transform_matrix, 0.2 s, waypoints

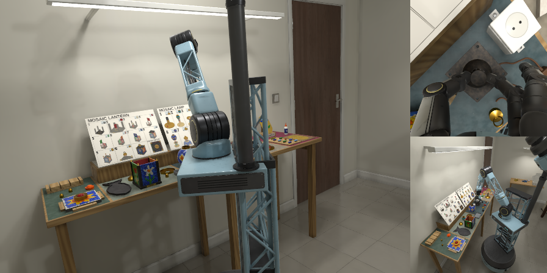R 53 -652 55, -11 -24 -96, -98 19 6, 28, tips 0 -28 175, 30 95 176, 0 24 177, -30 98 176. Base. Camera 20 1085 502, 5 -98 -20, -100 -4 -9
matrix: -0.168 -0.980 -0.106 0.053 -0.951 0.189 -0.243 -0.652 0.259 0.060 -0.964 0.055; gripper: 0.028; thumb: 0.000 -0.028 0.175; index: 0.030 0.095 0.176; middle: 0.000 0.024 0.177; ring: -0.030 0.098 0.176
base: 0.000 0.000 0.000

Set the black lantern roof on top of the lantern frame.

matrix: -0.167 -0.980 -0.106 0.054 -0.951 0.189 -0.243 -0.653 0.258 0.060 -0.964 0.057; gripper: 0.014; thumb: 0.000 -0.005 0.167; middle: 0.000 -0.009 0.163; ring: -0.030 0.098 0.174
